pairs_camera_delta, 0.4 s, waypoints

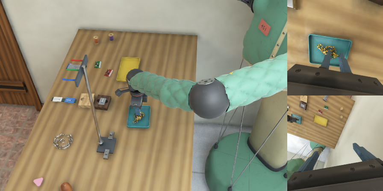R -30 -754 1468, 4 68 73, -45 -64 62, 110. L -24 70 1542, 4 68 73, 14 -73 67, 26. Camera 2062, -3 -68 -73

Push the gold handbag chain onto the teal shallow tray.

R: position x=+0 y=+0 z=+0 rotation rx=+0.0 ry=-0.1 rz=+0.1 | L: position x=+1 y=-1 z=+8 rotation rx=+0.1 ry=+0.0 rz=+0.1 grip=-1
